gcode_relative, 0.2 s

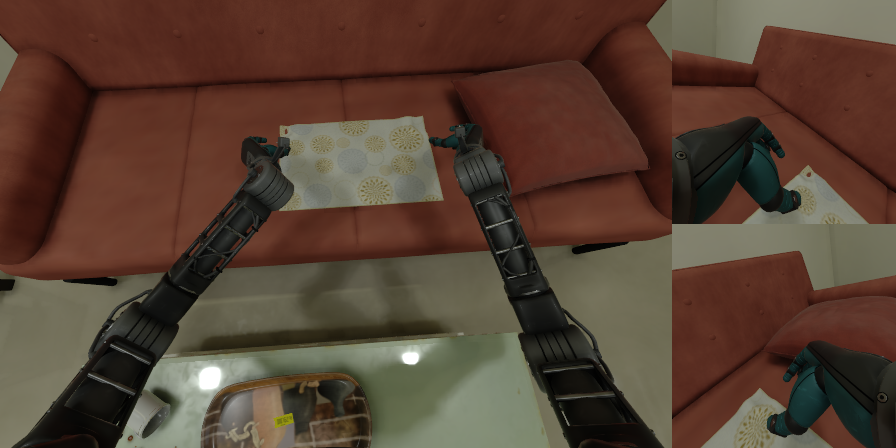R 692 -282 579, 65 41 -64, 52 -85 -2, 35, tips 15 13 124, 15 81 126, 6 44 74, -10 40 66. L 661 155 579, 69 -32 -65, -41 -91 2, 34, tips 15 -13 124, 15 -81 125, 7 -44 74, -10 -41 66. Base. Camera 216 0 1165, 36 0 -93, 0 -100 0

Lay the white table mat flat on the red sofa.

T1 G91 G1 X-35.1 Y-9.9 Z25.8 A0.0 B0.0 C0.0 S34.6
T2 G91 G1 X-36.8 Y4.3 Z25.8
